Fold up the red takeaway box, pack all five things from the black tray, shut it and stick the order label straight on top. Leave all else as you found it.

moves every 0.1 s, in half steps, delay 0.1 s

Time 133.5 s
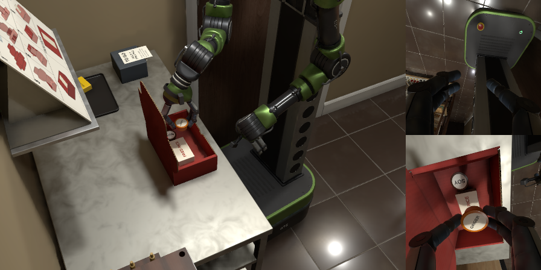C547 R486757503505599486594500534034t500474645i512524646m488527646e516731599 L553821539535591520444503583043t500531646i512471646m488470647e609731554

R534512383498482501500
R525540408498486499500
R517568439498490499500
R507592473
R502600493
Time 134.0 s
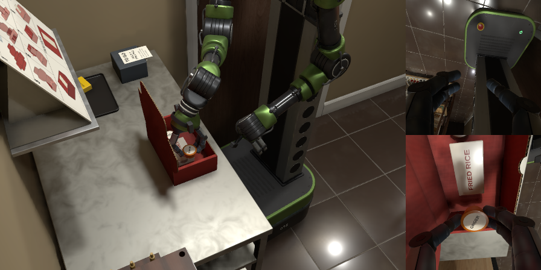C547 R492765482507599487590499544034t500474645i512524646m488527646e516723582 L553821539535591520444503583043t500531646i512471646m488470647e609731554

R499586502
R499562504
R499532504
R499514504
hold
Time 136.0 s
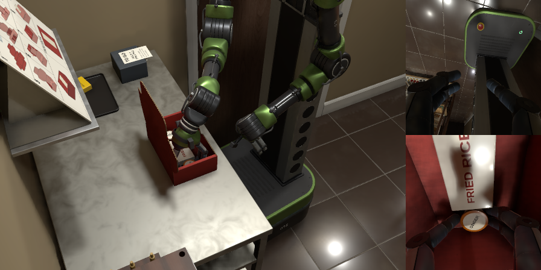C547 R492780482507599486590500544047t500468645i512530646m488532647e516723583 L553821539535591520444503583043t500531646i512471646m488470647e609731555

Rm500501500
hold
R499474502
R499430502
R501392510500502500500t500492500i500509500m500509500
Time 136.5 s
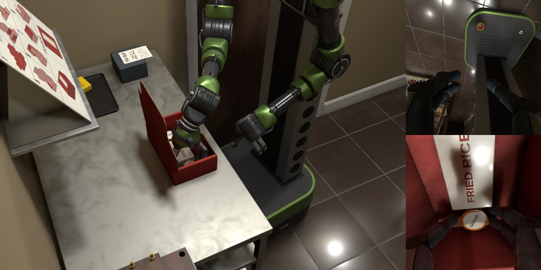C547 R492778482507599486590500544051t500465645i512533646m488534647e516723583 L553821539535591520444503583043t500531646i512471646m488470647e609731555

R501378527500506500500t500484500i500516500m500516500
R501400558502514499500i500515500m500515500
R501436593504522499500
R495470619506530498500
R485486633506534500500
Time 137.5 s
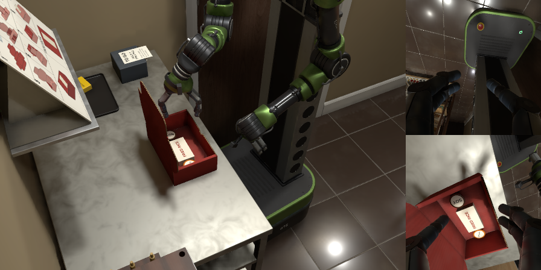C547 R484756520504599488599498511083t500449645i512550647m488550647e517732605 L553821539535591520444503583043t500531646i512471646m488470647e609731554

R415500606506532500500
R410500602506532500500
R404502595506530500500
R398504590506530500500
R395504585504530501500
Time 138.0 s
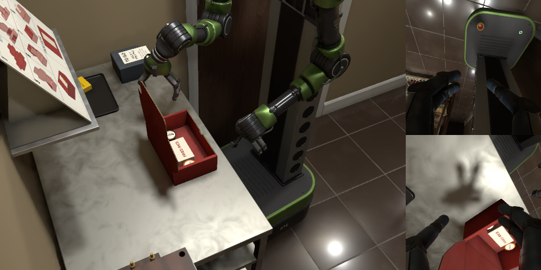C547 R464756542502600491599497487083t500449645i512550647m488550647e515735615 L553821539535591520444503583043t500531646i512471646m488470647e609731554

R394504581504530501500
R390506576504530501500
R387506572504530501500
R384508567504530501500
R383510565504528501500
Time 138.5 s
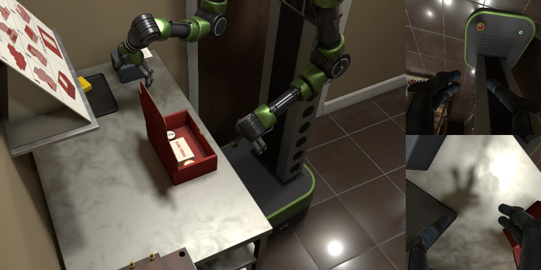C547 R440757559501600494593497465083t500449645i512550647m488550647e510734616 L553821539535591520444503583043t500531646i512471646m488470647e609731554

R382510561504528501500
R381512558504528501500
R379512552504530501500
R379516550504530501500
R376516547504532501500
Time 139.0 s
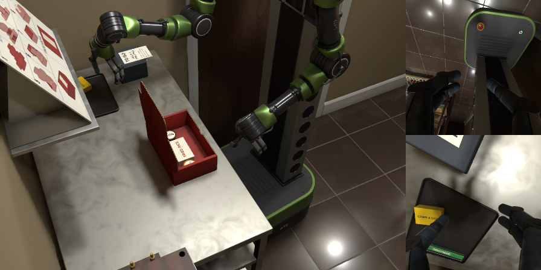C547 R414760571501600496583497445083t500449645i512550647m488550647e497731612 L553821539535591520444503583043t500531646i512471646m488470647e609731555

R375518545504532501500
R376520540504532501500
R399516532505526503500
R441510518
R477502506
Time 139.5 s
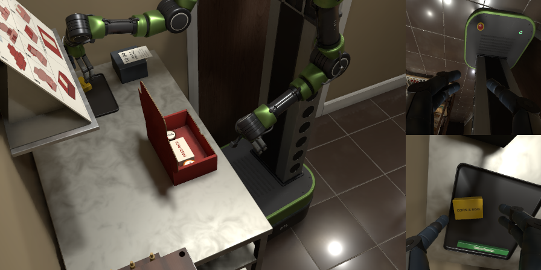C547 R388765580501600500569499428083t500449645i512550647m488550647e477721607 L553821539535591520444503583043t500531646i512471646m488470647e609731555

hold
hold
R504498499500500500500
hold
hold
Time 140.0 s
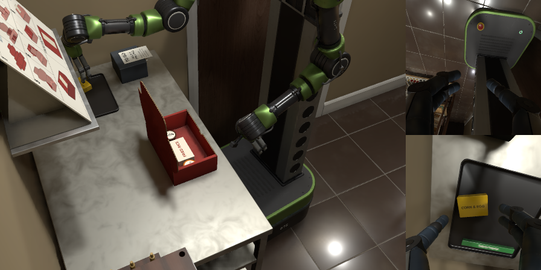C547 R387765580500600500568500427083t500449645i512550647m488550647e475720606 L553821540535591520444503583043t500531646i512471646m488470647e609731555

R502526501
R502552501
R504560501
R502548501
R502536501
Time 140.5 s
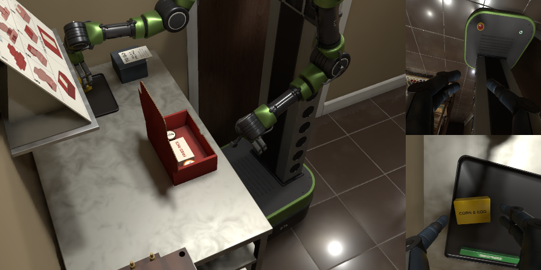C547 R387773580501600500568500427083t500449645i512550647m488550647e475720607 L553821540535591520444503583043t500531646i512471646m488470647e609731555

R502530501
R502518501
R502508499
hold
Rt500504500i500496500m500496500
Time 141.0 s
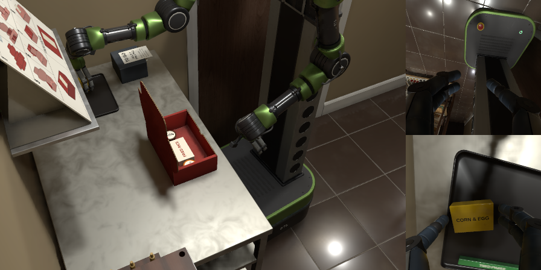C547 R387778581500600500568500427083t500449645i512550647m488550647e476720607 L553821540535591520444503583043t500531646i512471646m488470647e609731555

Rt500505500i500495500m500495500
Rt500505500i500495500
Rt500505500i500495500m500495500
Rt500505500i500495500m500495500
Rt500505500i500495500m500495500
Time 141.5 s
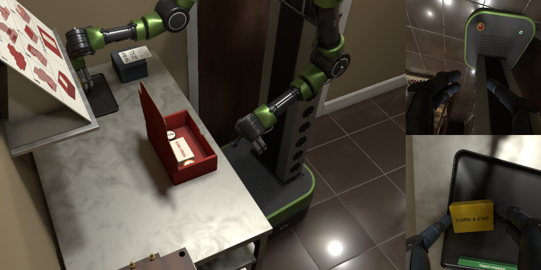C547 R387778580500600500568500427071t500455645i512544647m488544647e476720607 L553821540535591520444503583043t500531646i512471646m488470647e609731555

Rt500505500i500495500m500495500
Rt500501500i500499500m500499500
Rt500506500i500496500m500496500
Rt500511499i500492499m500492499
R502494501t500515498i500489499m500489499
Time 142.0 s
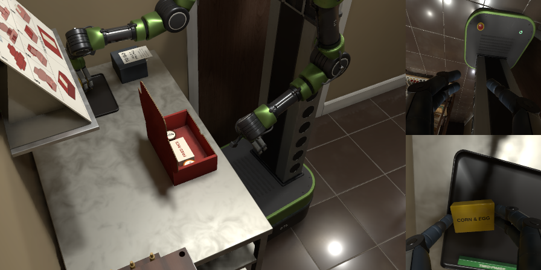C547 R387778580500600500568500427067t500458646i512542647m488542647e476720607 L553821540535591520444503583043t500531646i512471646m488470647e609731555

R502478501
R501458502t500514498i500488499m500488499
R500432500
R500418500
R502434499
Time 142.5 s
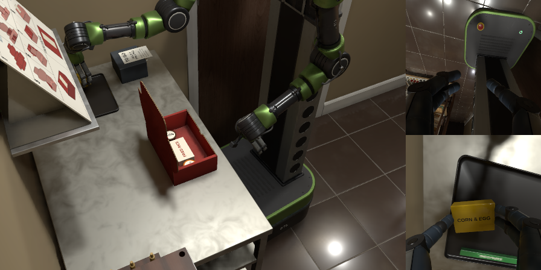C547 R387770581500600500568500427065t500459645i512541646m488541647e476720607 L553821540535591520444503583043t500531646i512471646m488470647e609731555

hold
hold
hold
hold
hold
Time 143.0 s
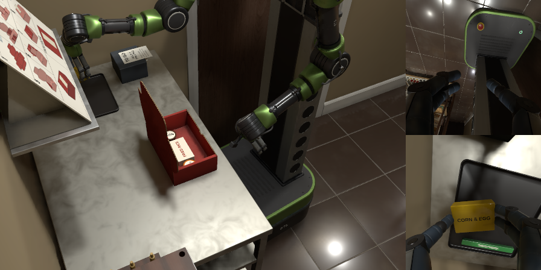C547 R387764580500600500568500427065t500459645i512541646m488541647e475720606 L553821540535591520444503583043t500531646i512471646m488470647e609731555

hold
R504498499
hold
hold
hold
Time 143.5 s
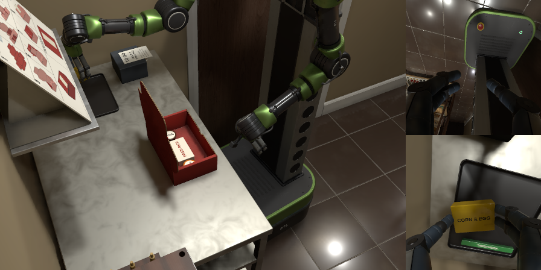C547 R387764580500600500568500427065t500459645i512541646m488541647e475720606 L553821540535591520444503583043t500531646i512471646m488470647e609731555

R543490490500488500500
R585482479500476500500
R618476470500466500500
R625474464500464500500
R624476460500464500500
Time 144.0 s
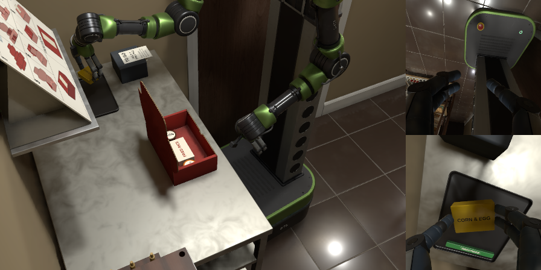C547 R401761577500600500578500437065t500459645i512541646m488541647e484725608 L553821540535591520444503583043t500531646i512471646m488470647e609731555

R620480455500464500500
R617482449499466498500
R616484445499466498500
R614484440499466498500
R613486436499464498500
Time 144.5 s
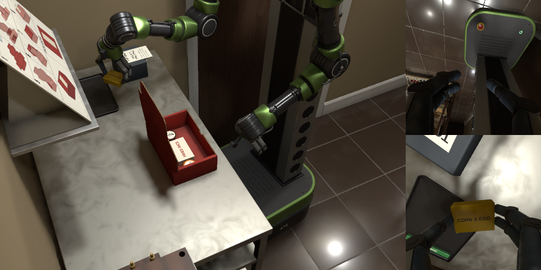C547 R426757566500600500592500460065t500459645i512541646m488541647e501732612 L553821539535591520444503583043t500531646i512471646m488470647e609731554

R611488430499464498500
R608490427499466498500
R603490422500466500500
R600492419500466500500
R595494416499464498500
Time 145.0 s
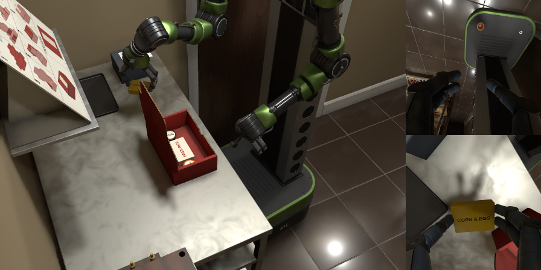C547 R450755550499600501599501485065t500459645i512541646m488541647e510734613 L553821539535591520444503583043t500531646i512471646m488470647e609731554

R592494411499464498500
R588496405499464498500
R583496401498466499500
R578498398498466499500
R570500394498464499500
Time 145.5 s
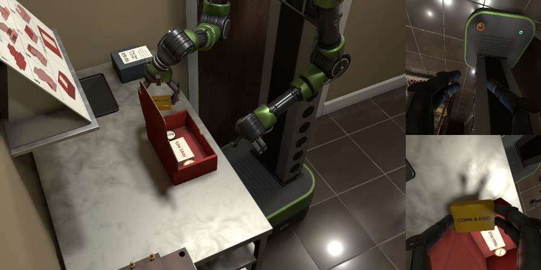C547 R469754529500600501599500512065t500459645i512541646m488541647e513733607 L553821539535591520444503583043t500531646i512471646m488470647e609731554

R563502389499464498500
R556506387500464500500
R547518392498466501500
R539534402498470501500
R526560435498480499500
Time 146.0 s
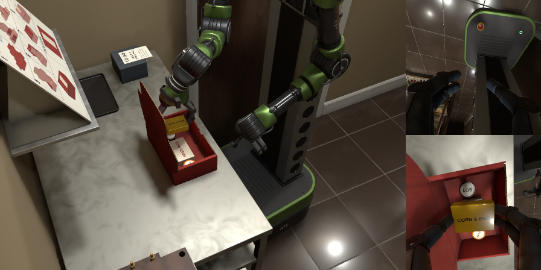C547 R482757505500600501593500538065t500459645i512541646m488541647e514728593 L553821539535591520444503583043t500531646i512471646m488470647e609731554

R514580467
R502578493
R499560502
R497532505
hold
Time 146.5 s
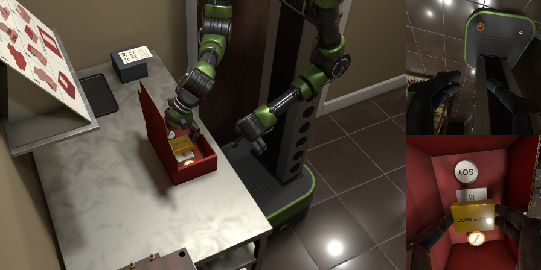C547 R484771498500600501590499544065t500459645i512541646m488541647e515727590 L553821539535591520444503583043t500531646i512471646m488470647e609731555

hold
hold
R501498502
hold
hold
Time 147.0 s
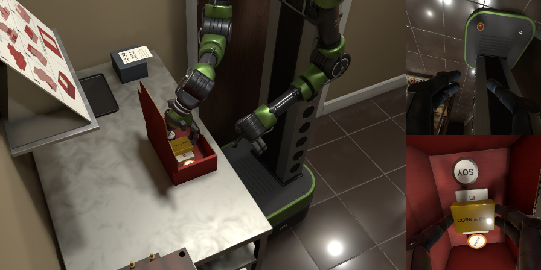C547 R484772498500600500590500544065t500459645i512541646m488541647e515727590 L553821539535591520444503583043t500531646i512471646m488470647e609731555

hold
R499498502
hold
hold
hold
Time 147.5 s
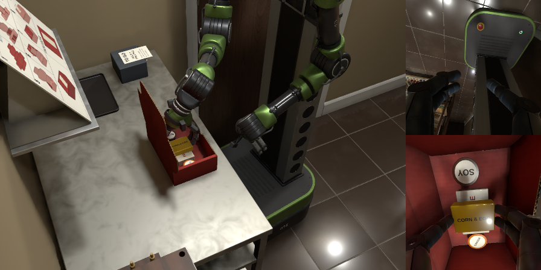C547 R484772498500600500590500544065t500459645i512541646m488541647e515727590 L553821539535591520444503583043t500531646i512471646m488470647e609731555

Rt500510499i500491499m500491499
Rt500503500i500497500m500497500
Rt500499500i500501500m500501500
Rt500498500i500502500m500502500
Rt500497500i500503500m500503500
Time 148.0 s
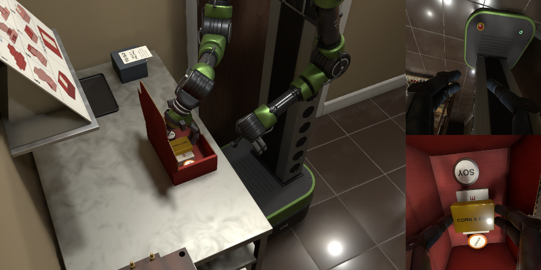C547 R484772498500600500590500544068t500458645i512542647m488542647e515727590 L553821539535591520444503583043t500531646i512471646m488470647e609731555

Rt500496500i500504500m500504500
Rt500495500i500504500m500504500
hold
Rt500496500
hold
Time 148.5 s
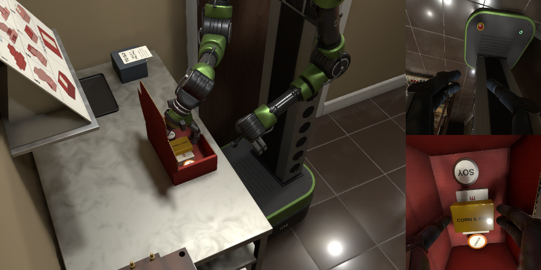C547 R484772498500600500590500544077t500453645i512547647m488547647e515727590 L553821539535591520444503583043t500531646i512471646m488470647e609731555

R501492504
R500454506
R498418515t500503500i500496500m500496500
R492412548t500512500i500488500m500488500
R484436585500502500500t500512500i500488500
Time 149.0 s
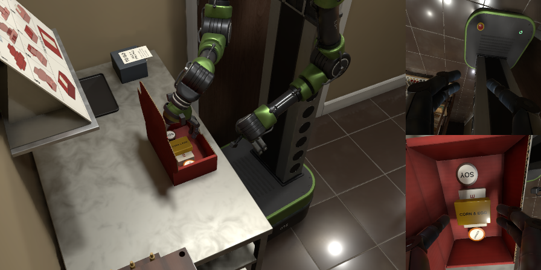C547 R484764499500600500590500544076t500452646i512545647m488545647e515727590 L553821539535591520444503583043t500531646i512471646m488470647e609731554

R476466617t500512500i500488500m500488500
R468482627t500512500i500488500m500488500
R463492628502504499500t500505500i500497500m500497500
R453496625t500505499i500496499m500496499
R446498621502504499500t500503500i500497500m500496500
